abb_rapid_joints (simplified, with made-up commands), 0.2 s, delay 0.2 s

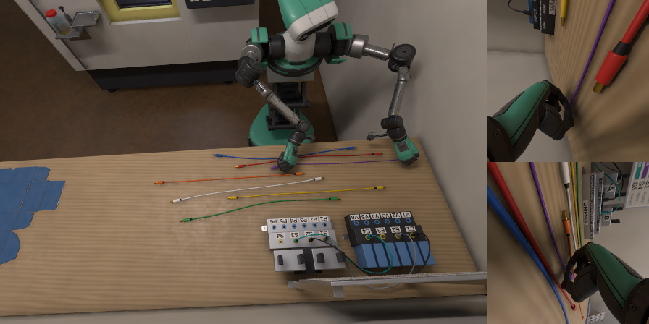R joints 126 13 -127 79 -117 74 -130, 683 -150 7, 8 -68 -73, 99 12 0, 0, tips 18 40 106, 19 52 107, 6 43 71, -10 40 62, -21 39 56. L joints 122 54 -120 83 46 -62 29, 678 457 6, 2 68 -73, -100 2 0, 0, tips 18 -40 106, 19 -52 108, 7 -44 71, -9 -40 63, -21 -39 56. Torso joints 156. Base. Camera 1148 -282 1003, -45 -3 -89, 3 100 -5
T_ROB_R: MoveAbsJ [126.5,13.4,-126.6,78.5,-117.2,74.1,-129.7], v10, fine, tool0;
T_ROB_R: g_MoveTo 0.0;
T_ROB_R: Set_thumb [17.6,39.8,106.2];
T_ROB_R: Set_index [19.4,51.6,107.3];
T_ROB_R: Set_middle [6.5,43.4,70.8];
T_ROB_R: Set_ring [-9.6,40.1,62.5];
T_ROB_R: Set_little [-20.8,39.3,56.2];
T_ROB_L: MoveAbsJ [122.1,54.2,-119.9,82.6,46.4,-62.0,29.4], v10, fine, tool0;
T_ROB_L: g_MoveTo 0.0;
T_ROB_L: Set_thumb [18.2,-40.0,106.4];
T_ROB_L: Set_index [19.0,-52.2,108.0];
T_ROB_L: Set_middle [6.6,-43.6,70.5];
T_ROB_L: Set_ring [-9.5,-40.4,62.5];
T_ROB_L: Set_little [-20.6,-39.3,56.2];
Set_torso [155.5];
Set_base [0.0,0.0,0.0];

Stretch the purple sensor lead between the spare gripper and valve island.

T_ROB_R: MoveAbsJ [129.7,11.1,-121.0,72.9,-111.4,82.3,-130.1], v150, fine, tool0;
T_ROB_R: Set_thumb [18.6,49.8,100.3];
T_ROB_R: Set_index [21.4,41.6,101.4];
T_ROB_R: Set_middle [6.5,43.4,66.6];
T_ROB_R: Set_ring [-9.6,40.0,58.6];
T_ROB_R: Set_little [-20.9,40.3,53.7];
T_ROB_L: MoveAbsJ [127.5,51.9,-116.7,81.2,52.3,-71.1,30.4], v200, fine, tool0;
T_ROB_L: Set_thumb [19.2,-52.0,98.4];
T_ROB_L: Set_index [22.0,-40.1,100.1];
T_ROB_L: Set_middle [6.6,-43.7,66.4];
T_ROB_L: Set_ring [-10.5,-40.4,58.5];
T_ROB_L: Set_little [-20.9,-40.4,52.9];
Set_base [0.2,0.0,0.0];
